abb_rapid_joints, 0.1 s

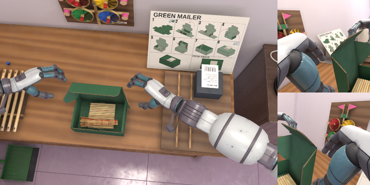R joints 84 46 -91 102 52 -7 48, 729 13 1031, 13 63 -76, 75 44 49, 73, tips 21 11 153, 30 105 155, 6 105 155. L joints 55 54 -38 74 129 -61 -53, 755 345 1034, 2 -62 -78, -64 59 -49, 72, tips 22 -11 153, 30 -105 155, 6 -104 155. Torso joints 539. Base. Camera 372 -8 2100, 32 1 -95, 2 -100 0
T_ROB_R: MoveAbsJ [84.1,46.5,-90.7,101.7,52.5,-7.1,47.9], vmax, fine, tool0;
T_ROB_R: g_MoveTo 73.3;
T_ROB_R: Set_thumb [21.4,11.0,153.4];
T_ROB_R: Set_index [29.8,104.7,154.6];
T_ROB_R: Set_middle [5.8,104.6,154.8];
T_ROB_L: MoveAbsJ [55.1,53.7,-37.5,73.6,129.0,-60.5,-52.7], vmax, fine, tool0;
T_ROB_L: g_MoveTo 72.4;
T_ROB_L: Set_thumb [21.9,-11.4,153.3];
T_ROB_L: Set_index [30.0,-104.5,154.7];
T_ROB_L: Set_middle [6.1,-103.9,154.5];
Set_torso [539.3];
Set_base [0.0,0.0,0.0];

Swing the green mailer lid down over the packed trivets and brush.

T_ROB_R: MoveAbsJ [85.6,44.2,-92.3,99.4,52.6,-6.6,48.1], vmax, fine, tool0;
T_ROB_R: g_MoveTo 73.2;
T_ROB_R: Set_thumb [21.5,10.9,153.4];
T_ROB_R: Set_index [29.9,104.9,154.6];
T_ROB_R: Set_middle [5.5,103.7,154.3];
T_ROB_L: MoveAbsJ [55.6,52.4,-38.3,74.3,127.6,-58.2,-51.4], vmax, fine, tool0;
T_ROB_L: g_MoveTo 72.6;
T_ROB_L: Set_thumb [22.0,-11.5,153.2];
T_ROB_L: Set_index [29.9,-104.6,154.7];
T_ROB_L: Set_middle [6.1,-104.1,154.6];
Set_torso [538.4];
Set_base [-0.1,0.1,0.0];
